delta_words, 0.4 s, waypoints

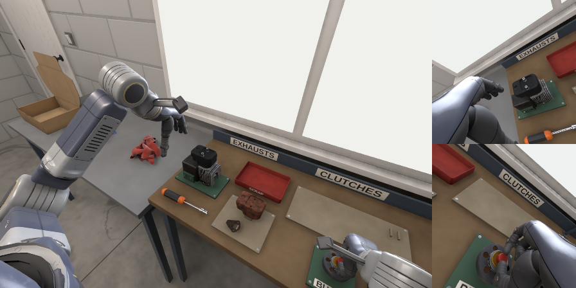R 325 560 226, -3 100 4, 53 -2 85, 5, tips 18 32 107, 18 60 108, 7 45 63, -10 43 56, -22 42 51. L -121 350 472, 0 100 0, -34 0 -94, 96, tips 15 12 123, 21 -106 124, 4 -106 125, -13 -107 122, -28 -104 102. Base. Camera 1476, 0 61 79, 100 0 0

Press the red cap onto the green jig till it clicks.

R up 1 away 1 tipaway 0 close 1t500500499i500500500m500499500r500500500l500500500 L right 0 tipaway 0 B500500500
